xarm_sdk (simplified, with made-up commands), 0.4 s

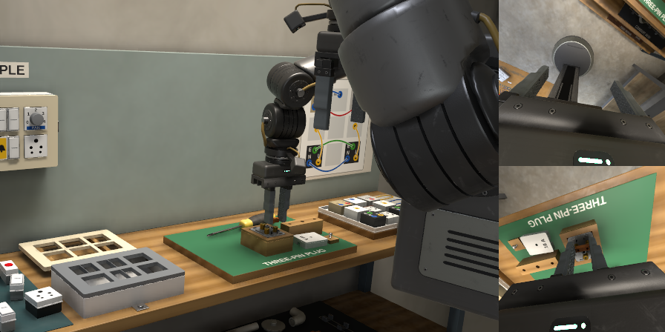R 566 -315 957, 0 1 -100, 35 94 1, 25. L 312 -49 1228, 0 0 -100, 0 -100 0, 110. Camera -69 762 1344, 54 -81 -22, -82 -56 7
right.set_servo_cartesian([565.9, -315.3, 956.8, 179.7, -0.2, 159.6])
right.set_gripper_position(196)
left.set_servo_cartesian([312.1, -48.8, 1227.7, -180.0, 0.0, 0.0])
left.set_gripper_position(850)

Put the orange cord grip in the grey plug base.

right.set_servo_cartesian([561.8, -317.7, 942.3, 180.0, -0.1, 163.2])
right.set_gripper_position(171)
left.set_servo_cartesian([312.9, -47.8, 1227.6, -180.0, 0.0, 0.1])
